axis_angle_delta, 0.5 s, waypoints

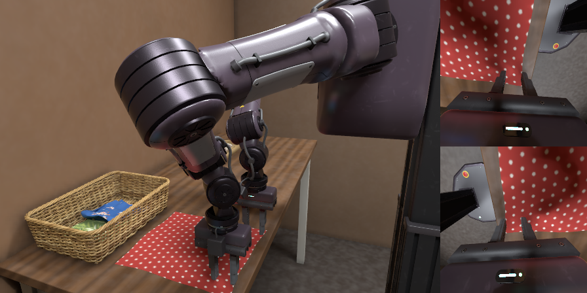R 286 16 26, 0 -1 -100, 100 -1 0, 33. L 292 220 25, -1 0 -100, -100 0 1, 33. Base. Camera 66 754 489, 37 -88 -29, -92 -38 -3

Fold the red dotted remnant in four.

right position: -0.1 -0.1 -1.5; rotation: 0.83 -0.53 0.18 0.1
left position: 0.0 -0.1 -1.4; rotation: -0.50 -0.37 -0.78 0.7
base: 0.0 0.0 0.0
